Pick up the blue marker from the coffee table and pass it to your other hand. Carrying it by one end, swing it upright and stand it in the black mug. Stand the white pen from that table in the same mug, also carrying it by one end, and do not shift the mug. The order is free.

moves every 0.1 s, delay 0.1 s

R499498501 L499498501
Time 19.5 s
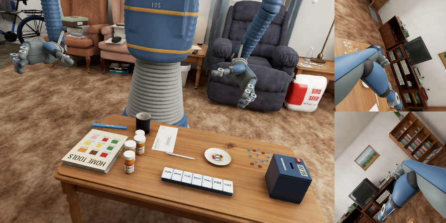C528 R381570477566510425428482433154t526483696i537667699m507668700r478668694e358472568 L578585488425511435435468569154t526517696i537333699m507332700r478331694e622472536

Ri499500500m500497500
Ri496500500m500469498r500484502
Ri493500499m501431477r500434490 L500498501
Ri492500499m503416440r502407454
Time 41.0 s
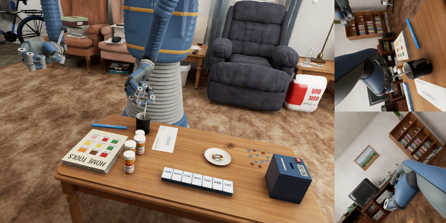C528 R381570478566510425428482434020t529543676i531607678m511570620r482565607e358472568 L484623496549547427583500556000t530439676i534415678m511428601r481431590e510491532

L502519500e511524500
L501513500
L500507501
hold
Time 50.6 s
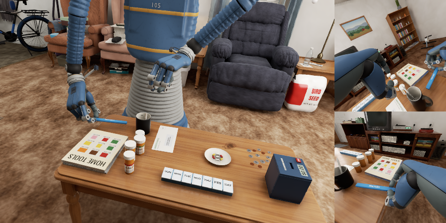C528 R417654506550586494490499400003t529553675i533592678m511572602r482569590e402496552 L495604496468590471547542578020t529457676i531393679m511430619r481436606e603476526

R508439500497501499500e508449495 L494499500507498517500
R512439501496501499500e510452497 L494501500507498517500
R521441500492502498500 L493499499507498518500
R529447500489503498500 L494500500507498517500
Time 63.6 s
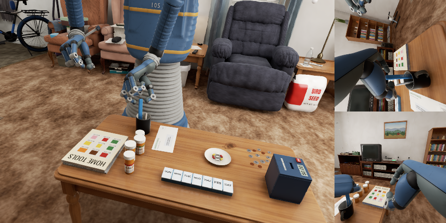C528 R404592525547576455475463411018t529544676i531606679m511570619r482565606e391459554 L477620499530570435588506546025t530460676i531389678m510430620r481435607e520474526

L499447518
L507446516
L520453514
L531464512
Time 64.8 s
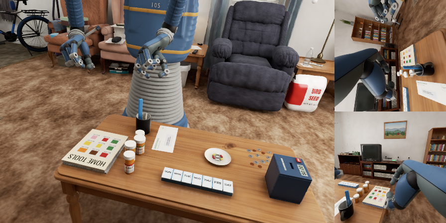C528 R404592526547576455475463411018t529544676i531606679m511570619r482565606e390459554 L492591510529570435588506546025t530460676i531389678m510430620r481435607e530447527

hold
hold
hold
hold
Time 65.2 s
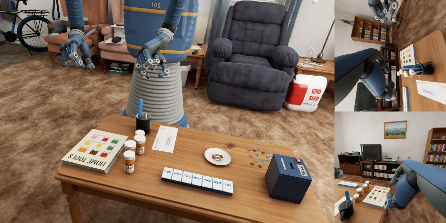C528 R404592526547576455475463411018t529544676i531606679m511570619r482565606e391459554 L492591510530570435588506547025t530460676i531389678m510430620r481435607e530447527

hold
L501499501
hold
hold
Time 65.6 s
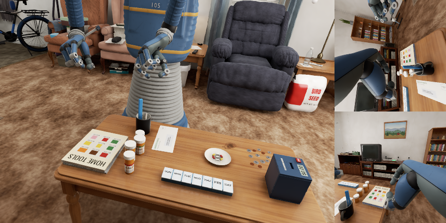C528 R404592526547576455475463411018t529544676i531606679m511570619r482565606e391459554 L493591510530570435588506547025t530460676i531389678m510430620r481435607e530447527

hold
hold
hold
hold
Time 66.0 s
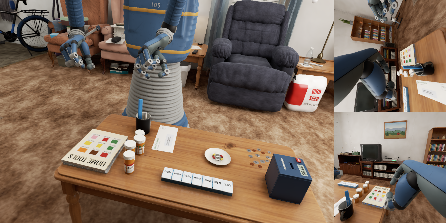C528 R404592526547576455475463411018t529544676i531606679m511570619r482565606e391459554 L493591510530570435588506547025t530460676i531389678m510430620r481435607e530447527

done
